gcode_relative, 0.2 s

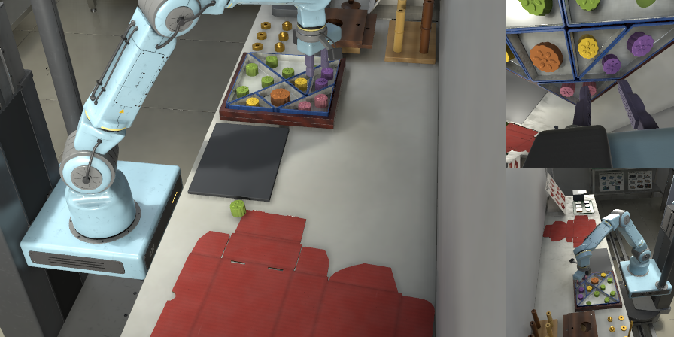R 508 282 88, 0 0 -100, 59 81 0, 38. Camera 694 -1077 942, -19 75 -64, 98 20 -6

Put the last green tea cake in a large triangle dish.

G91 G1 X-13.2 Y-52.4 Z0.5 A0.1 B-0.1 C-4.4 S37.6
